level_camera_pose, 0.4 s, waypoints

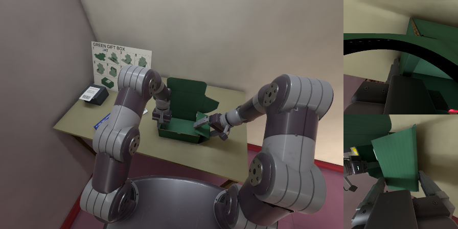R 159 621 373, -60 79 13, 77 61 -16, 94. L -59 690 425, -9 97 -24, 98 4 -22, 15. Base. Head 6 53. Camera 711, 0 80 60, 100 0 0
R540655343440579513577561484094 L485672356491597476598504478015 B500500500 E500500

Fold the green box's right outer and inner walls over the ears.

R530651344441579513578561484084 L485674356490596474597505478012
